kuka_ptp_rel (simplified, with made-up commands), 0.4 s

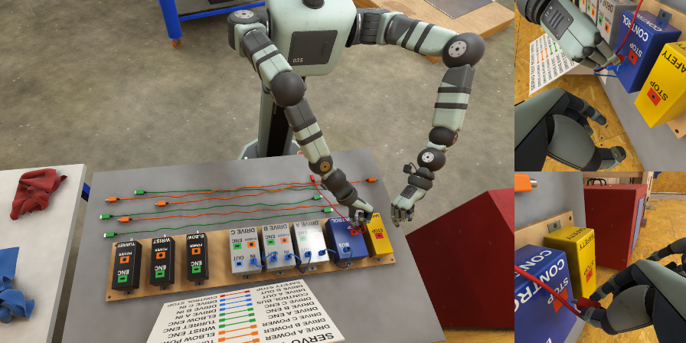R joints 99 -15 18 57 -14 3 -89, 648 106 937, 66 1 -75, -1 100 0, 2, tips 13 29 105, 14 50 105, 5 38 53, -8 36 47. L joints 115 27 16 83 -17 0 -109, 665 222 994, 64 18 -75, -28 96 -1, 20, tips 12 -16 104, 12 -63 106, 5 -36 62, -8 -34 56. Torso joints 815. Base. Camera 880 -292 1778, -48 10 -87, 12 99 4

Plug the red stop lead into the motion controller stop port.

R: PTP_REL {A1 -2.17, A2 0.10, A3 -0.93, A4 -1.18, A5 -1.02, A6 1.99, A7 -1.31}
R: GRIP(0.4)
L: GRIP(20.7)
